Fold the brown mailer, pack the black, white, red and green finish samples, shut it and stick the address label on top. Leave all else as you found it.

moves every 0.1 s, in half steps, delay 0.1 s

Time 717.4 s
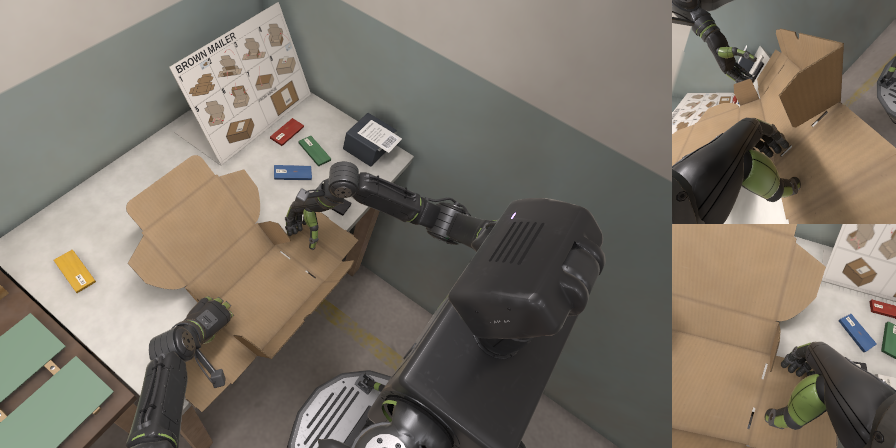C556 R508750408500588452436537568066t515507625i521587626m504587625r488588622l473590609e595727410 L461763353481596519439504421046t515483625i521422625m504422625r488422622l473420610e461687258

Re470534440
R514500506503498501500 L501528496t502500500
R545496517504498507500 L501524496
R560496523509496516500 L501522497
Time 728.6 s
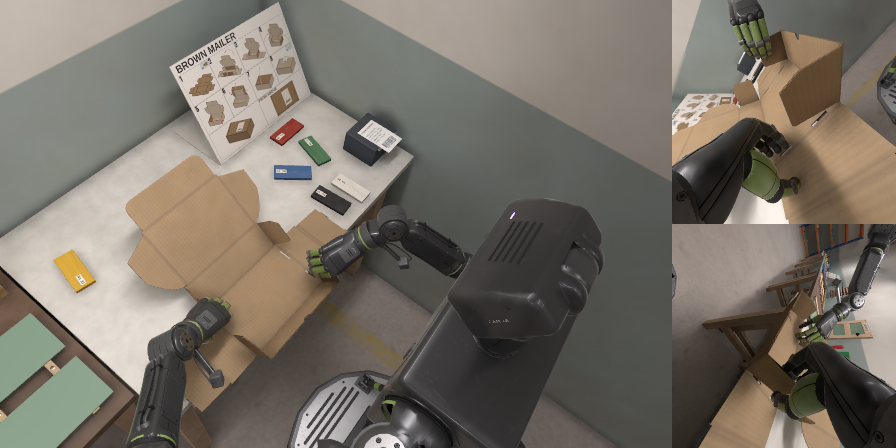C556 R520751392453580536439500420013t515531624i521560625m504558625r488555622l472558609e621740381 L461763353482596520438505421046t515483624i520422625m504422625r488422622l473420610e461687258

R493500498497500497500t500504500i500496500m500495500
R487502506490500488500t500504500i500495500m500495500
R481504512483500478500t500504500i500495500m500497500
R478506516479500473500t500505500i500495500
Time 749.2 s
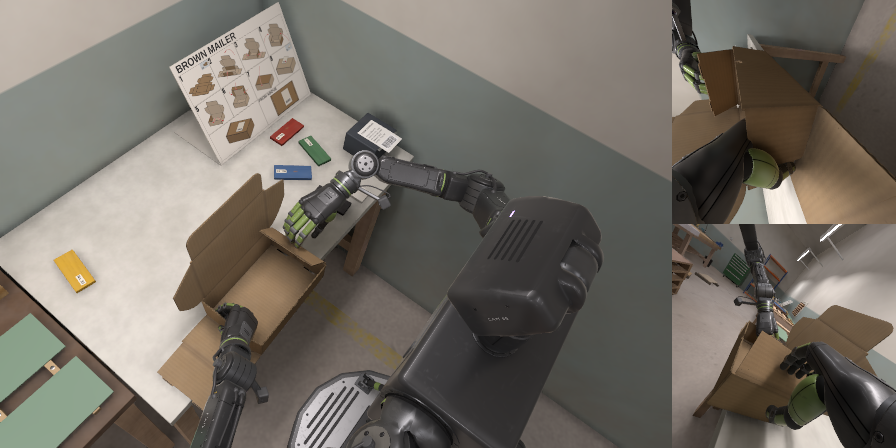C556 R510740402465589470438454436057t515511624i522583625m504584625r487584622l472586609e611712423 L468763355441571538443497418000t517461624i524449624m504449625r488449621l473450609e471704246

R479524492511484513500i499503500
R491510497 L499520490
hold
R499500498i500499500
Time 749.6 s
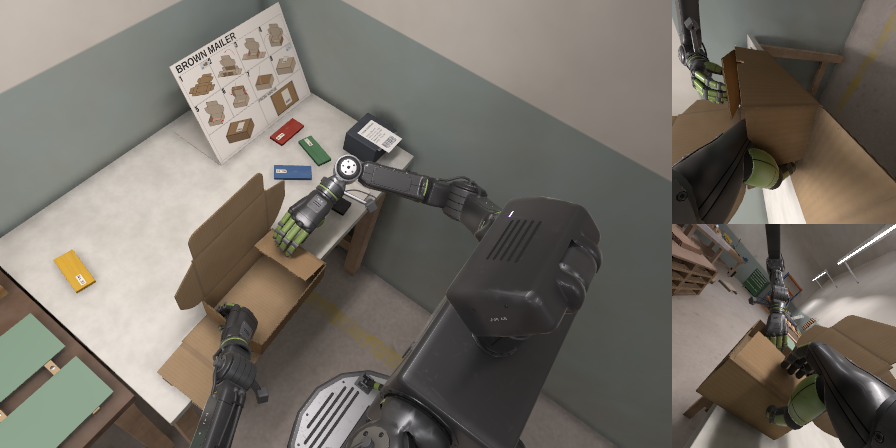C556 R504745400461587469455453424059t515511624i521586625m504584625r487584622l472586609e604716421 L468763355441571538443497418000t517461624i524449624m504449626r488449621l473450609e471704246

Ri500498500
Rt500504500i500497500m500496500r500496500l500497500
R494508500513498500500t500511500i500488500m500488500r500489500l500488500
R486518502526496502500
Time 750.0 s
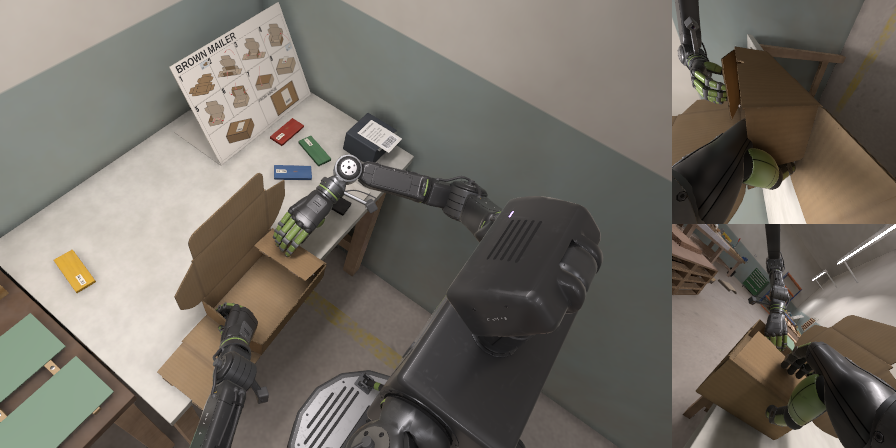C556 R504745399461587470454453424058t515511624i521586625m504583625r487583622l472585609e604716421 L468763355441571538443497418000t517461624i524449624m504449626r488449621l473450609e471704246

R484522501532500502500t500504500i500488500m500495500r500494500l500496500
R489522499534504500500t500502500i500495500m500498500r500498500l500499500
R493522498532508496500i500498500
R493524498532510496500t500503499i500498499r500496500l501495500
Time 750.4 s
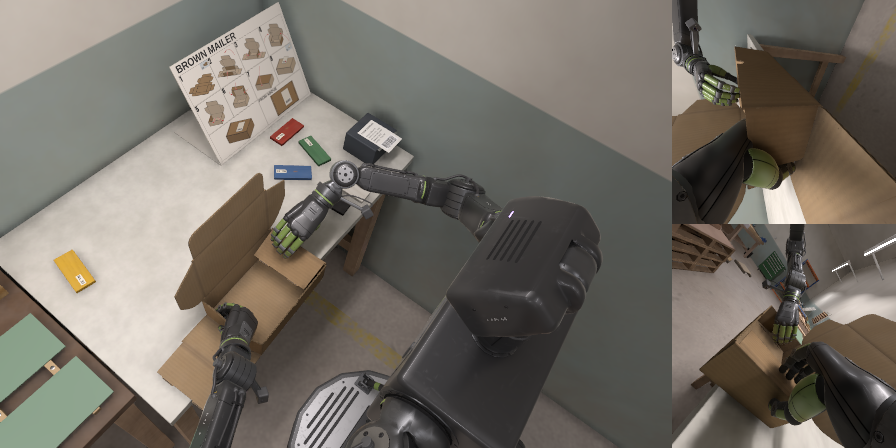C556 R502750400460591489455470416039t515520624i521576626m504573625r487573622l472576609e603715422 L468763355441571538443497418000t517461624i524449624m504449626r488449621l473450609e471704246

R493528498532510494500t500505499i500497500m500498500
R495530497529510493500m500498499
R497526497523510493500
R497522499517508495500t500497501i500497500m500501500r500503500l500503500
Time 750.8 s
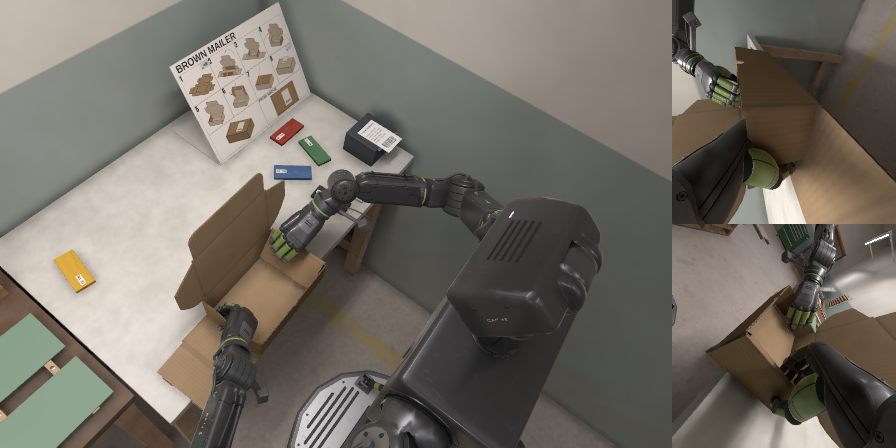C556 R500755401464592513448491415034t515525624i521575625m504571625r487569622l473571609e602714423 L468763355441571538443497418000t517461624i524449624m504449626r488449621l473450609e471704246

R497514499511504496500i500496500
hold
Ri500496500
hold
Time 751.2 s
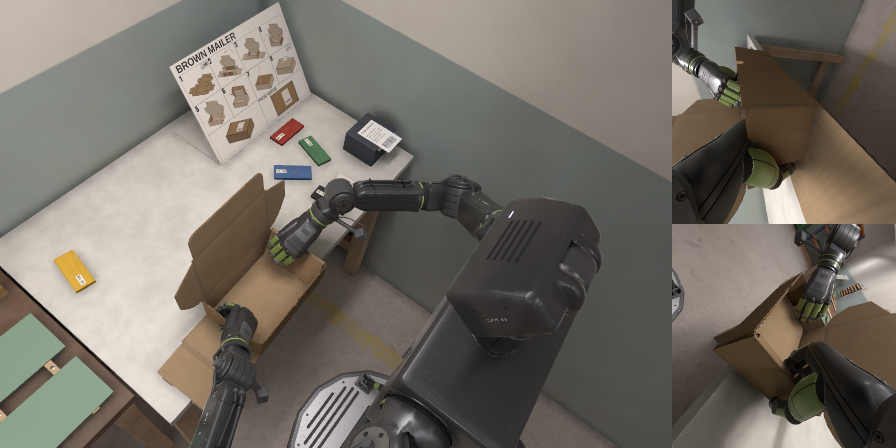C556 R500758401467592522445500417035t515522625i521573626m504572625r487572622l473574609e601714422 L468763355441571538443497418000t517461624i524449624m504449626r488449621l473450609e471704246

hold
R501508502t500504500m500497500r500496500l500497500
R503516503t500506500i500498500m500495501r500494500l500496500
R503518503i500499500m500495500r500494500l500496500
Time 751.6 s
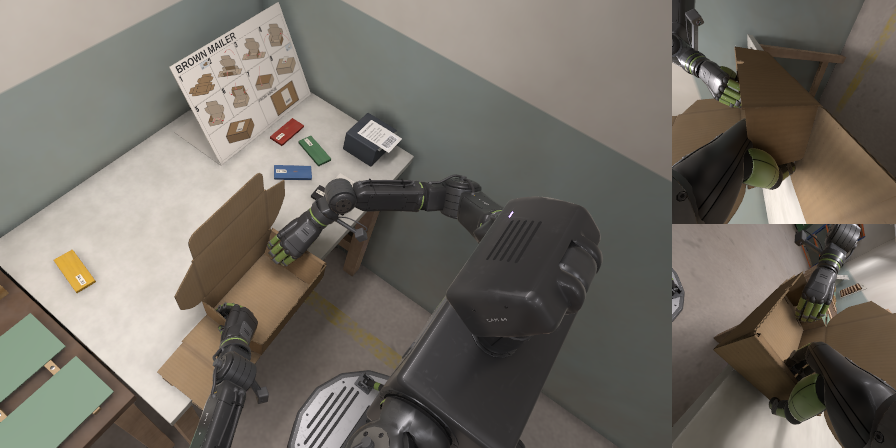C556 R500759401467592522445500417034t515522625i521572626m504572625r487571622l473573609e601714422 L468763355441571538443497418000t517461624i524449624m504449626r488449621l473450609e471704246

R504514505t500505500m501500500r500494500l500495500
R504508505t500505500m500501500r500494500l500495500
R506504506r500499499l500495500
R506504506t499504500l500494500
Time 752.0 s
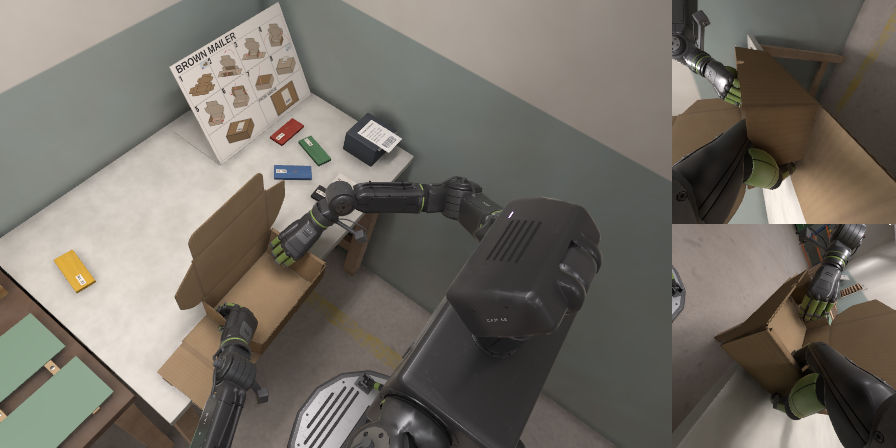C556 R501761402467592522445500417027t516529625i521572626m504570626r487566622l473567609e602715422 L468763355441571538443497418000t517461624i524449624m504449626r488449621l473450609e471704246

R505504509499502498500t500506498i500494499m500497499r501497499l500501500
R505504509t502517494i500487497m500493498
Rt503527488i500480495m501489497r501494498
R507502508498500501500t503529487i499478494m501488496r501493498
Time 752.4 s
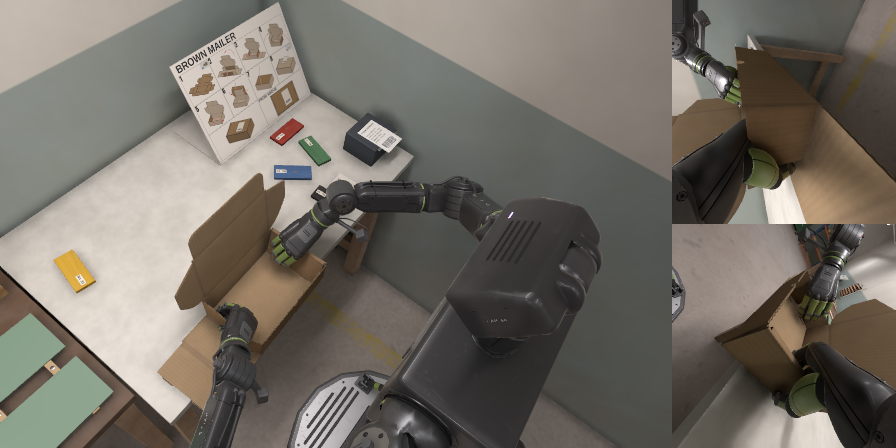C556 R501761402467592521445499417024t515533624i521573626m504571626r487568622l472564610e602715422 L468763355441571538443497418000t517461624i524449624m504449626r488449621l473450609e471704246

R507502510494502502500e510492505
R505500509493502504500
R504498505495500504500m500490497r500494498l500499500
R503496501496500501500r500494498l500498500
